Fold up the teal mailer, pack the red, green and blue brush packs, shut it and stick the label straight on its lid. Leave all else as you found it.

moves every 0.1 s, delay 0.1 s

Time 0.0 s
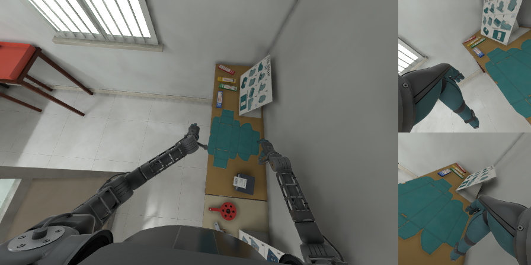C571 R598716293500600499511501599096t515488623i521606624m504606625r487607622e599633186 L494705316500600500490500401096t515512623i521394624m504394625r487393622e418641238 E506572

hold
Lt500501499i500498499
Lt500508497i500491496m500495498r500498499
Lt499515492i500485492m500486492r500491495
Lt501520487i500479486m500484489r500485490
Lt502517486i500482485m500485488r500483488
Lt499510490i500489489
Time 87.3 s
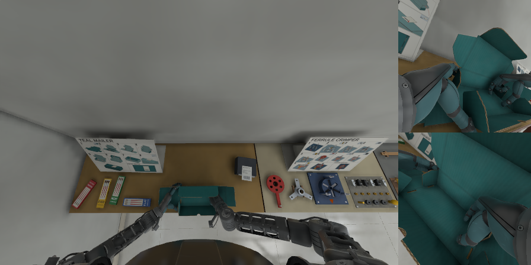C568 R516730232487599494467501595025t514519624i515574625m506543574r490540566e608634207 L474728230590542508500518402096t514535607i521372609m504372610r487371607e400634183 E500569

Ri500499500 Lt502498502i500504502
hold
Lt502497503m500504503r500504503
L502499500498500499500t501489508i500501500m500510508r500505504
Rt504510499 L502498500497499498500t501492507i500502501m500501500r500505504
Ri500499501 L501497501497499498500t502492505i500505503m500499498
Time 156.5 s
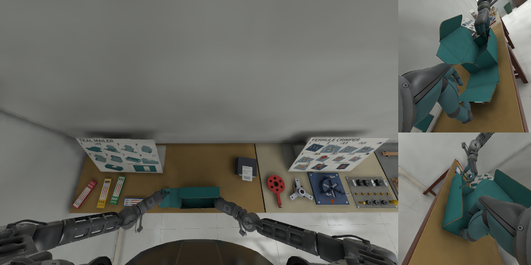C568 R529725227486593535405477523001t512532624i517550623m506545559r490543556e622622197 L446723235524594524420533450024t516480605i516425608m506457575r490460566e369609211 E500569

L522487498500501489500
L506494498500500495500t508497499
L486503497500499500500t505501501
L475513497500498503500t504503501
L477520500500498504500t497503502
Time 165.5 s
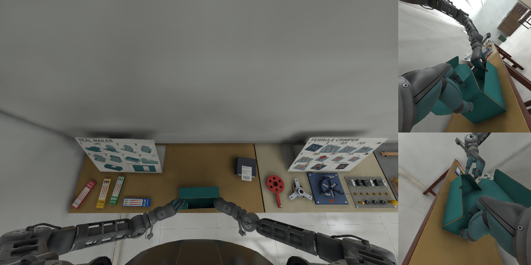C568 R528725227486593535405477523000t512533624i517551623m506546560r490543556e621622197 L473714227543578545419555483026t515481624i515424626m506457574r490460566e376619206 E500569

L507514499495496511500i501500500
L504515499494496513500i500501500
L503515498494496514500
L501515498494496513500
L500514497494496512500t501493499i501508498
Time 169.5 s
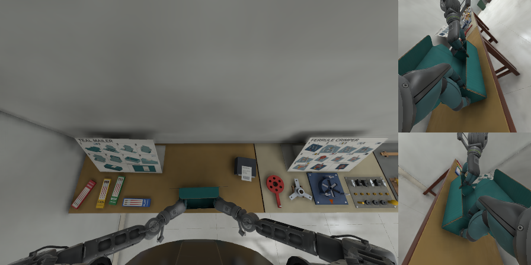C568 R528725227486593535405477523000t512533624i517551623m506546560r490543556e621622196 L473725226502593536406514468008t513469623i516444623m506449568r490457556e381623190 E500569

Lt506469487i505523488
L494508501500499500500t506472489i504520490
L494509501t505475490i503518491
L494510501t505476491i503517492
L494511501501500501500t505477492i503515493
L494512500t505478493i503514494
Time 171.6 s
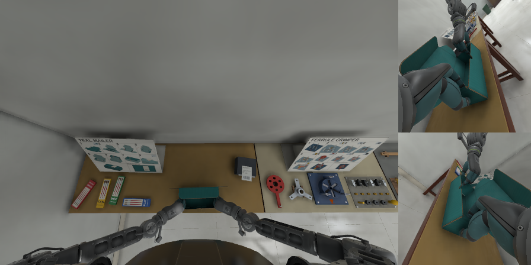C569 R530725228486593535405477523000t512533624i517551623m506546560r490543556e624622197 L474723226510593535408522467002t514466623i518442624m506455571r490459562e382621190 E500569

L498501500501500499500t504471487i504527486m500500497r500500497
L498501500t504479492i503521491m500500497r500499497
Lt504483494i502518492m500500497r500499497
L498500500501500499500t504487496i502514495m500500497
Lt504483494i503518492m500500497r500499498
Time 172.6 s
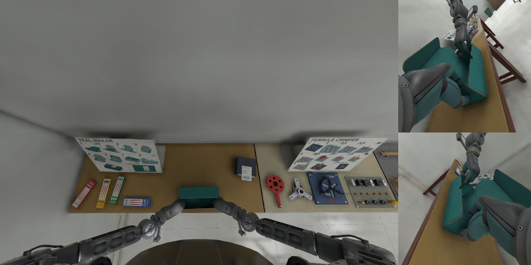C568 R528725227486593535406477523000t512533624i517551623m506546560r490543556e621622197 L471723226512593536409525468000t512464623i516442624m507455563r490457556e379621192 E500569

hold
hold
L499501500500500502500
L499501500500500505500
L500502500500500506500
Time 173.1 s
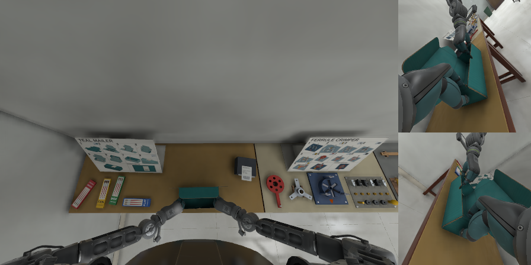C568 R528725227486593535406477523000t512533624i517551623m506546560r490543556e621622197 L471723226510593536408522468000t512463623i516443624m507455563r490457556e380621190 E500569

L500502500500500506500
L500503500500500506500
L500503500500500506500
Le504502496
hold
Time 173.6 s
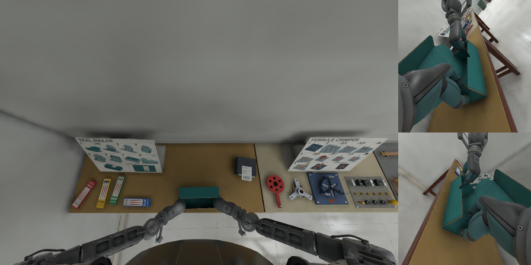C568 R528725227486593535406477523000t512533624i517551623m506546560r490543556e621622197 L472723226502593536406514468000t513464623i516444624m507455563r490457556e381622188 E500569

hold
hold
L498505499t506473488i506526486
L498507499t505477490i504523488
L499509499t505480492i504520491
L499510500t505483493i503518492
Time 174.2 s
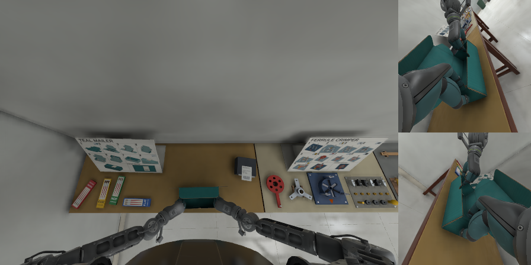C568 R528726227486593535406477523000t512533624i517551623m506546560r490543556e621622197 L471724226502593536406514468000t512463622i517444623m507455563r490457556e382622187 E500569

L499511499t505485495i503516493
L499511499i502513495
L499513499t505485495i502511495
L498514498t505485495i500510496
L498513498t506485495i502509496
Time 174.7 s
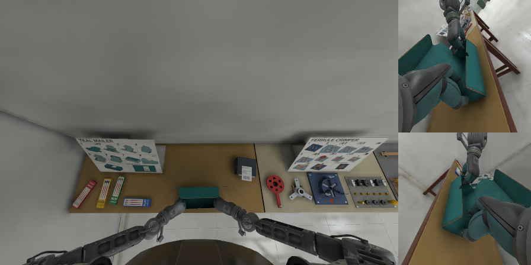C568 R528726227486593535405477523000t512533624i517551623m506546560r490543556e621622197 L472726226501593536406514468000t510465623i517447622m506454561r490457556e383623187 E500569

hold
Li501508497
Lt507485496
hold
hold
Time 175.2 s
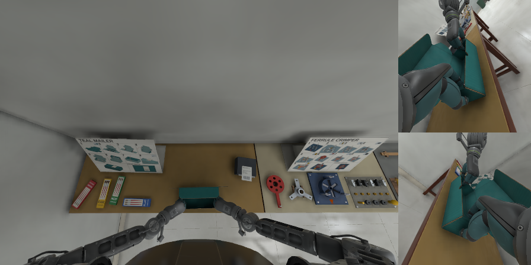C568 R528726227486593535405477523000t512533624i517551623m506546560r490543556e621622197 L472726226501593536406514468000t510465623i517447623m506454561r490457556e383623187 E500569

hold
hold
hold
hold
hold
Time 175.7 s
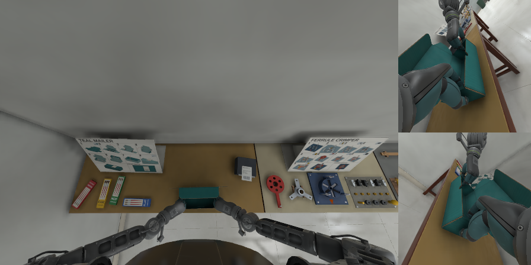C568 R528726227486593535405477523000t512533624i517551623m506546560r490543556e621622196 L472726226501593536406514468000t510465623i517447622m506454561r490457556e383623187 E500569

hold
hold
R502512497t503516495i501491496m500500502 L497508498t504490497i501505498m500501501
R502509497t500504499i500498499m500500501 L497505498t501498500i500501500m500500501
R502506498t500498500i500501500 L498502498t500502500i500499500
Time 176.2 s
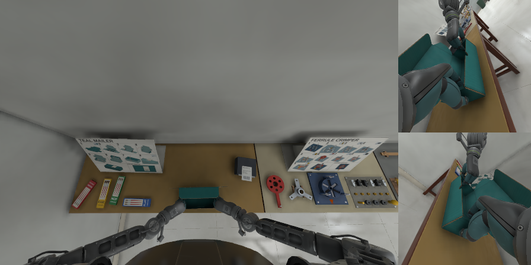C568 R528726227486593535405477523001t512533624i517552623m506546560r490543556e621622196 L472726226501593536406514468000t510465623i517447623m506453561r490457556e383623187 E500569

R502503498t500496500i500503500 L498498498t500504500i499497500
R502497497t501494500i500507500m500499501r500499501 L497492499500498498500t501508500i500493500m500501501r500500501
R502489497t502486500i499520501m500499504r500498505 L497484499500495495500t503514501i499482502m500501504r500501505
R502477498t502489500i498523501m500498507r500499505 L497475499499491491500t504512501i499479501m500502507r500503506
R505470500500501500500t502499500i499510501m500496509r500499505 L496469499499488487500i499486502m500502508r500502507
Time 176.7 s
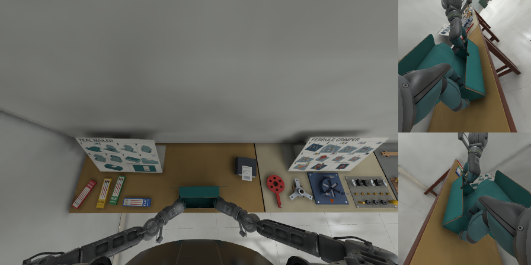C569 R531722227487593535405478523018t513523624i516566624m506545563r490542559e626619196 L473721226503593536408517463018t511476624i516433625m506454564r490458559e382619185 E500569

R513468505499505501500i499498501m500498508r500499505 L493468500499486486500t502503500i499496500m500500506r500501505
R522471511498509502500m500500506r500499504 L490470500497485488500t502505500i500498500m500501505r500500504
R532476520498514502500m500501504r500499503 L483478501494484492500t501512500i500490500m500501504
R538482524497516503500 L476486502491483496500
R537487524497516503500 L470494503489483499500i500493500
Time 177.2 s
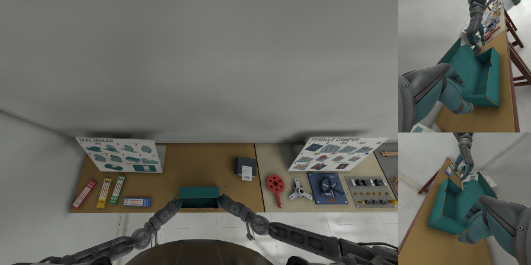C568 R540708232490594534410477537017t515525624i515570626m506543573r490540565e633606196 L465707226512594532425530441036t515488624i515418625m506457574r490460566e372609185 E500569

R530490521497514502500r500500501 L468498503488484501500e487483508
R517495512 L467501504487485503500
R506499505 L465501503487485503500
L463502502488484502500
L460505501489483502500
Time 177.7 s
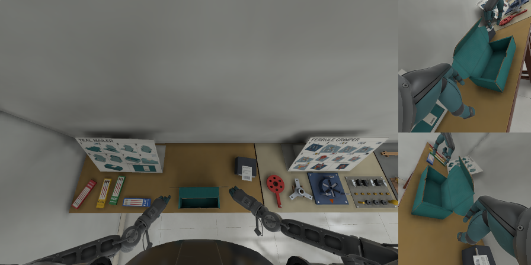C569 R552704239492595532417476550017t515525624i515569626m506543574r490540566e639600199 L449706226503599512447511416043t515493624i515414625m506457574r490460566e368599189 E500569

L456508502490483502500
L452510501492482501500
L448513499495482501500
L448516498498482501500
R500500500500501500500 L448518498500483501500
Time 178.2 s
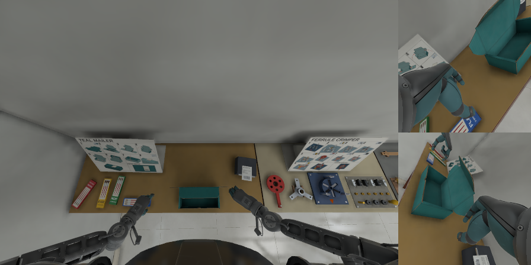C569 R552704239492594532417476550017t515525624i515569626m506543574r490540566e639600199 L427710226500600500472500404043t515493624i515414625m506457574r490460566e364591193 E500569

L449518497500484500500
L454516498500485500500
R500501500 L462513498500488500500
L479508499500493500500
hold
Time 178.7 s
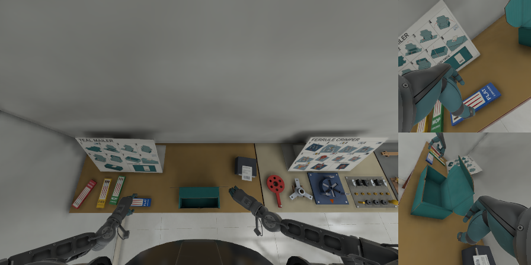C569 R552704239493594532417476551017t515525624i515569626m506543574r490540566e639600199 L405717225500600500496500400043t515493624i515414625m506457574r490460566e363589193 E500569

L499501500
hold
hold
L504513499500499501500
L506526498
L507533498500499500500
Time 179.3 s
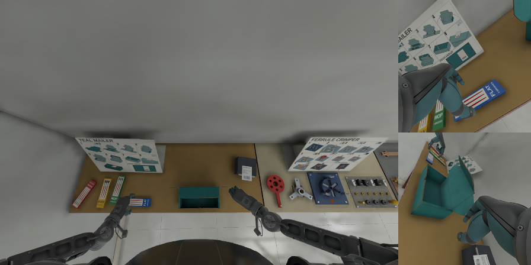C569 R552704239493594532417476551017t515525624i515569626m506543574r490540566e638600199 L405721225499600500498500400043t515493624i515414625m506457574r490460566e366594190 E500569

L503529499
L500518501
hold
L499501500
hold
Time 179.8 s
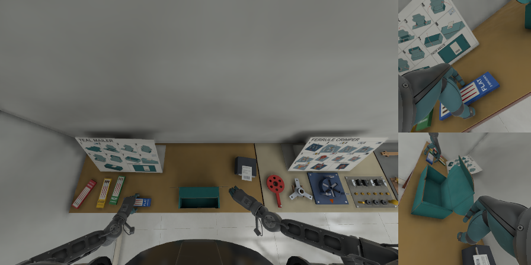C569 R552704239493594532417476551017t515525624i515569626m506543574r490540566e638600199 L406730225500600501498501400042t515493624i515414625m506457574r490460566e369601186 E500569

hold
Lt500487500i500513500
hold
Lt500488500
Lt500491500i500505500
Li500505500
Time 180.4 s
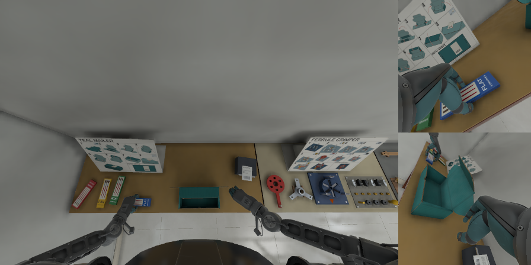C569 R552704239493594532417476551017t515525624i515569626m506543574r490540566e639600199 L406730225500600500498500400026t514481625i515424626m506457574r490460566e369601186 E500569

Lt500502500i500502500
Lt501498499i501507499m500500499r500500499
Lt501493498i502511498m500500497r500500497
Lt501491498i502511498
Lt501489498i501512498m500500497r500500497
L501501499m500500497r500500497
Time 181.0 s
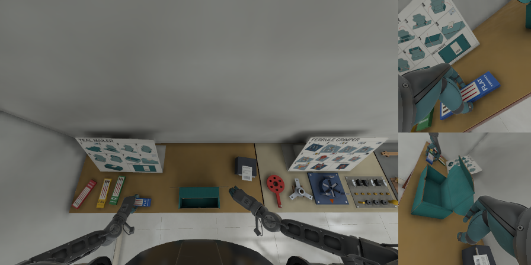C569 R552704239493594532417476551017t515525624i515569626m506543574r490540566e639600199 L406730225500600501498501400025t515481624i515426625m506457571r490460563e369601186 E500569

Lm500500497
Lm500500497r500500497
L500499499
L500489499t500490499m500500497r500499497
L501477499
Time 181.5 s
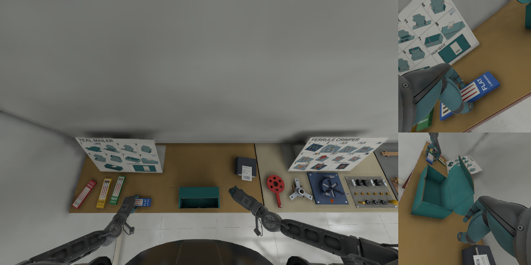C569 R552704239493595532417476551017t515525624i515569626m506543574r490540566e638600199 L406729225500600500498500400025t515481624i515426625m507457567r490459559e369600186 E500569

L504467500m500500497r500499498
L512466500
L529473500m500499498r500499499e495490508
L544481500
L553488500500499500500
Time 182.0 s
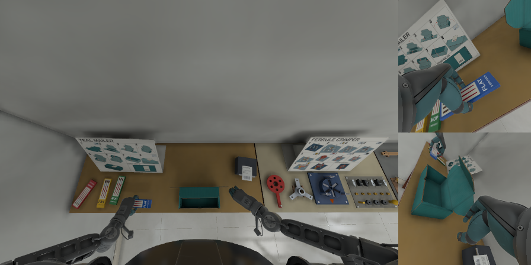C568 R550705239493594532418476552017t515525624i515569626m506543574r490540566e636600198 L414715225499600500498500400025t515482624i515427625m507456563r490458556e363593191 E500569

L554490500
L554491501
L554491501
L555493500
L555495501e527533484
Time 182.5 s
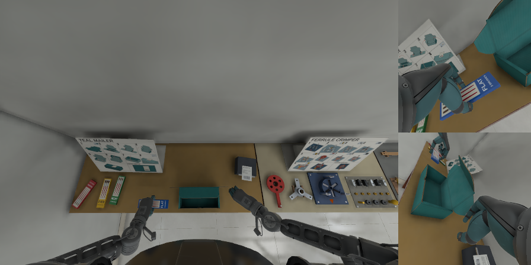C568 R550705238493595532418476552017t515525624i515569626m506543574r490540566e636600198 L443711225499600500499500400025t515482624i515427625m507456563r490458556e372606181 E500569

L555497502500499499500e531535486
L554498503e534535487
L554500503e538535487
L555501503e541534489
L555501504e544532491
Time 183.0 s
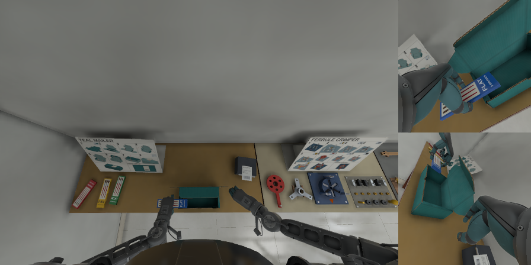C568 R550705239493594532418476552017t515525624i515569626m506543574r490540566e636600198 L471711226500600500500500400025t515482624i515427625m507456563r490458556e389623175 E500569

L554501504e545529494
L553503505e547527497
L552504508e547524501
L546504509e542520504
L536503509e534515505
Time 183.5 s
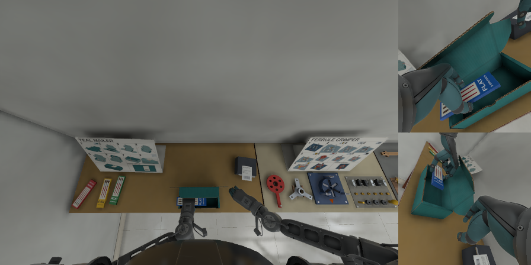C568 R550705238493594532418476552017t515525624i515569626m506543574r490540566e636600198 L494712229500600500500500400025t515482624i515427625m507456563r490458556e412636174 E500569

L520503505e520508503
Le508503501
hold
L499500500
hold
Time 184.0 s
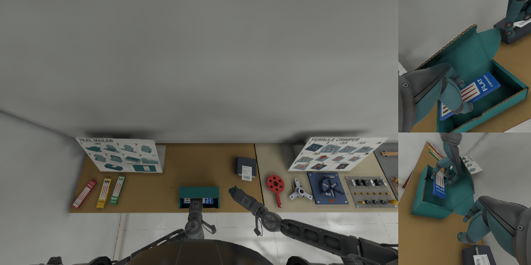C568 R550705238493594532418476552017t515525624i515569626m506543574r490540566e636600198 L499713230500600500500500400025t515482624i515427625m507456563r490458556e417638174 E500569

hold
hold
L501500500
hold
hold
hold
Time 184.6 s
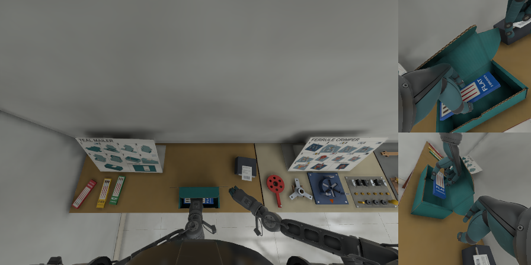C568 R550705238493594532418476552017t515525624i515569626m506543574r490540566e636600198 L499713230500600500500500400025t515482624i515427625m507456563r490458556e417638174 E500569

L502511504500498500500
L504522507
L504529507500498500500
L501529504
L500530501
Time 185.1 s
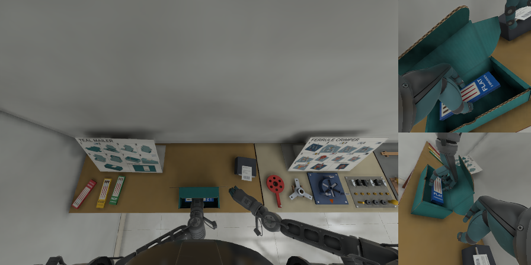C568 R550705238493594532418476552017t515525624i515569626m506543574r490540566e636600198 L501723232500600500502500400025t515482624i515427625m507456563r490458556e422641177 E500569

L500528500t501492499i501508499r500499499
L500517500t500497500i500503500r500499500e504503508
Lt500501500i500499500r500501500
L499501500t500503500i500497500r500501501
Lt500505500i500495500
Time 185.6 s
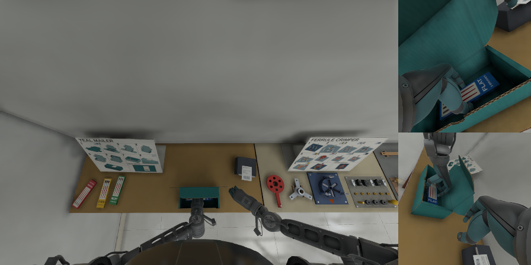C568 R550705238493594532418476552017t515525624i515569626m506543574r490540566e636601198 L500730232500600500502500400028t515483624i515425625m507456563r490458556e424642179 E500569

Lt500504500i500496500
hold
Li500497500
hold
hold
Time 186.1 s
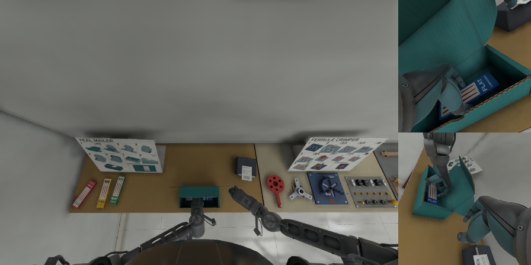C568 R550705238493594532418476552017t515525624i515569626m506543574r490540566e636601198 L500731232500600500502500400033t514487624i515422625m507456563r490458557e424642179 E500569

Li500498500
hold
L500500500
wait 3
L500490500
L499480500t500506500i500493500m500501503r500501502
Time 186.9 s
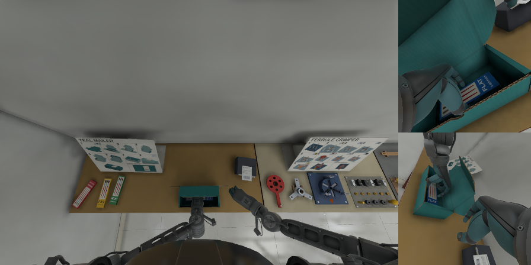C568 R550705239493594532418476552017t515525624i515569626m506543574r490540566e636601198 L500728232500600500502500400035t514487624i515420625m507456563r490458557e423642179 E500569

L493468497m500500506r500501505
L485463494i500495500m500500506r500502506
L473464491500499500500m500500506r500501506
L461471490500496501500m500500505
L451482490500491501500m500500504r500500503e462479489
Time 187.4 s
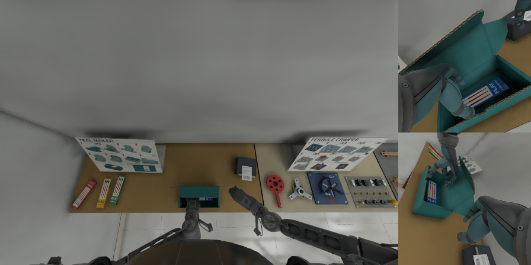C568 R550705238493594532418476551017t515525624i515569626m506543574r490540566e636600198 L491713229500600500504500400043t515493624i515414625m507456572r490460564e411636173 E500569

L446491491500487500500e464478491
L444497492501485500500e466477492
L444499493500485500500
L444500494500484501500
L444500498500484501500
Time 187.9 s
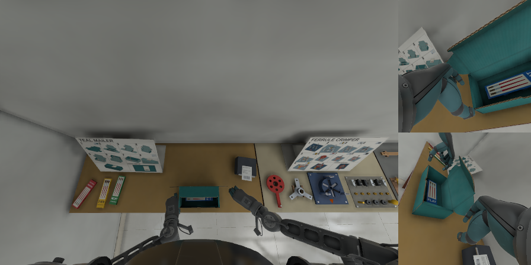C568 R550705239493594532418476551017t515525624i515569626m506543574r490540566e636600198 L461710226500600500531500405044t515493624i515414625m506456574r490460566e394624169 E500569

L444502501500483501500
L444503506500482500500e477481504
L444504509500481500500e479483506
L445505511500481501500e482485507
L446505512500481501500e485487506
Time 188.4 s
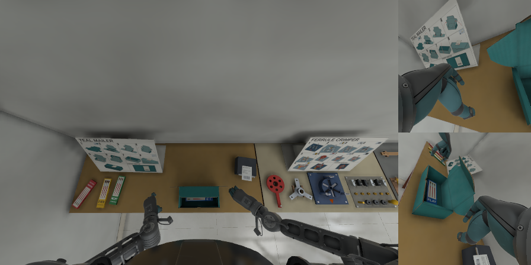C568 R550705238493594532418476551017t515525624i515569626m506543574r490540566e636600198 L436712229500600500556500417044t514493624i515414625m506456574r490460566e383614170 E500569

L446506512500480501500e486488506
L445506512500480500500
L445505512500480500500
L445505512500480501500
L445505513500480501500e491492508
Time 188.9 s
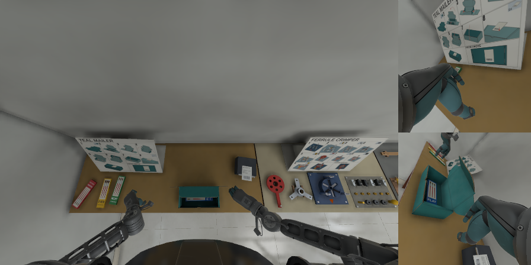C568 R550705238493594532418476552017t515525624i515569626m506543574r490540566e636600198 L408714235500600500581500441044t514493624i515414625m506456574r490460566e377608173 E500569

L445506512500480501500e491493509
L445505513500481500500
L445505512500481500500
L446505511500481500500
L450505511500482501500e496501509
